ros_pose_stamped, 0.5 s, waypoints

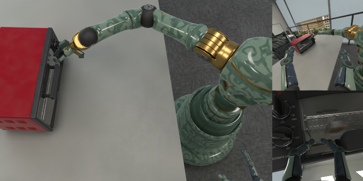R 407 -612 165, 63 -53 -56, 70 71 12, 10, tips 0 -11 96, 0 10 97. L 382 66 386, -21 -97 -7, -93 22 -29, 83, tips 0 50 96, 0 -49 97. Camera 583 -73 1014, -29 -24 -93, -64 77 1
right_pose: {position: {x: 0.4074, y: -0.6125, z: 0.1652}, orientation: {x: 0.359, y: 0.807, z: -0.129, w: 0.451}}
right_gripper: {position: 0.0103}
right_thumb: {thumb_x: 0.0000, thumb_y: -0.0110, thumb_z: 0.0960}
right_index: {index_x: 0.0000, index_y: 0.0103, index_z: 0.0967}
left_pose: {position: {x: 0.3821, y: 0.0656, z: 0.3856}, orientation: {x: 0.372, y: -0.630, z: 0.500, w: 0.463}}
left_gripper: {position: 0.0832}
left_thumb: {thumb_x: 0.0000, thumb_y: 0.0497, thumb_z: 0.0964}
left_index: {index_x: 0.0000, index_y: -0.0494, index_z: 0.0967}

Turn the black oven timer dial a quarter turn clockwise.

right_pose: {position: {x: 0.3631, y: -0.5953, z: 0.1393}, orientation: {x: 0.355, y: 0.778, z: -0.185, w: 0.484}}
right_gripper: {position: 0.0261}
right_thumb: {thumb_x: 0.0000, thumb_y: -0.0190, thumb_z: 0.0960}
right_index: {index_x: 0.0000, index_y: 0.0183, index_z: 0.0967}
left_pose: {position: {x: 0.3818, y: 0.0658, z: 0.3857}, orientation: {x: 0.372, y: -0.630, z: 0.501, w: 0.463}}
